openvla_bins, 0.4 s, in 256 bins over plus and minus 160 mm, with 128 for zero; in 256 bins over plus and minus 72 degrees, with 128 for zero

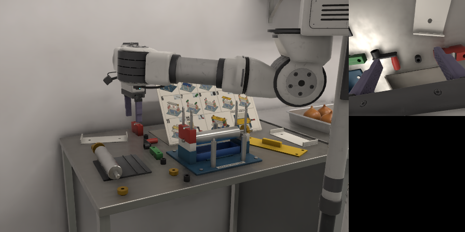R -146 -1 1197, 1 97 25, -46 -21 86, 90. Base. Camera 400, 0 -97 -25

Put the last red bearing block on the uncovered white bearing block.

126 123 197 128 128 128 208 128 128 128
